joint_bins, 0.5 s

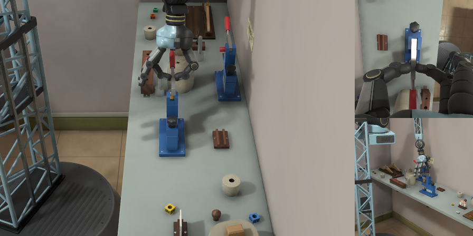R joints -39 64 -16 124 62 -3 127, 497 103 196, 8 -30 -95, -92 -38 5, 6, tips 0 -17 157, 30 95 176, 0 12 160, -30 99 175. Torso joints 863. Base. Camera 1033 -1218 1136, -29 74 -61, 93 37 1

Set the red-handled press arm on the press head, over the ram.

132 130 133 127 127 123 128 0 128 128 128 128 128 128 128 128 128 128 128 128 128 128 128 128
